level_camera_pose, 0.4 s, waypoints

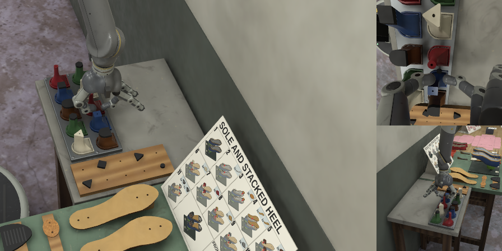R -109 1380 1279, -6 100 3, 93 4 36, 15, tips 0 -20 158, 30 123 159, 0 18 160, -30 124 157. Base. Camera 1437, 9 74 67, 99 -12 0
R473845570494600503593504536015t500500500i500500500m500500500r500500500 B500500500

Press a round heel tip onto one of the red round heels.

R472848570i500503497
